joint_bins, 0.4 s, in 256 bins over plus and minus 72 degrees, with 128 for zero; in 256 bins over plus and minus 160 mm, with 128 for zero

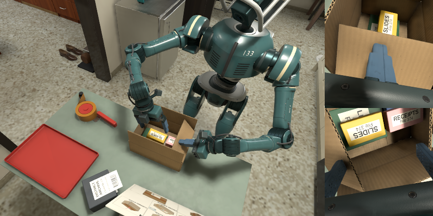R joints 78 37 -69 83 93 -91 37, 526 -149 187, -3 31 -95, -13 94 31, 110. L joints 45 24 -44 92 -96 64 -42, 507 -16 156, 11 -84 -54, -99 -13 -1, 0. Torso joints 476. Base. Camera 910 78 893, -55 -28 -79, -51 86 6

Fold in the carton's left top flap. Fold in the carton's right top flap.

126 121 122 129 119 130 135 254 125 127 126 125 127 124 123 0 128 128 128 128
